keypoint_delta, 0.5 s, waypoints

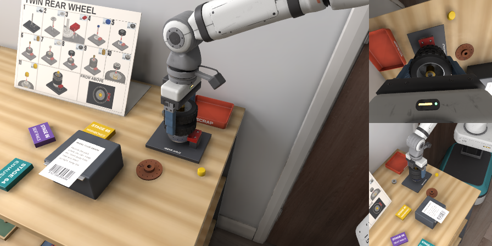R 8 412 515, 0 100 0, -49 0 -87, 83. Camera 492, 3 63 77, 100 -4 0

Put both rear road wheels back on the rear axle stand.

R500507500506500510494500490
